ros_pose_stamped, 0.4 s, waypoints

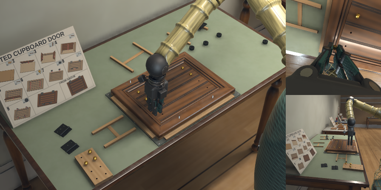R 635 -131 103, 0 1 -100, -49 -87 -1, 13. Base. Camera 200 982 1361, 29 -65 -70, -91 -41 1
pose: {position: {x: 0.6354, y: -0.1309, z: 0.1035}, orientation: {x: -0.968, y: 0.252, z: -0.001, w: 0.006}}
gripper: {position: 0.0135}
base: {forward: 0.0000, left: 0.0000, turn_left: 0.000}

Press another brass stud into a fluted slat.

pose: {position: {x: 0.5871, y: -0.2803, z: 0.1036}, orientation: {x: -0.970, y: 0.244, z: 0.003, w: 0.002}}
gripper: {position: 0.0067}
